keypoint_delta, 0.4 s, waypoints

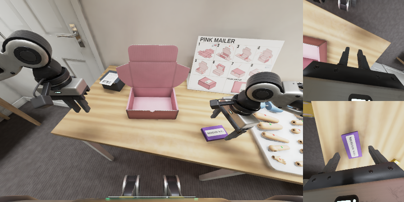R 283 379 196, 0 100 -1, -15 1 99, 88. L -255 298 224, 0 100 0, -100 0 0, 26. Base. Head 0 49. Camera 1248, 0 75 66, 100 0 0

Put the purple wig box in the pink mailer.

R501548497500500500500500500 L500500499 B500500500
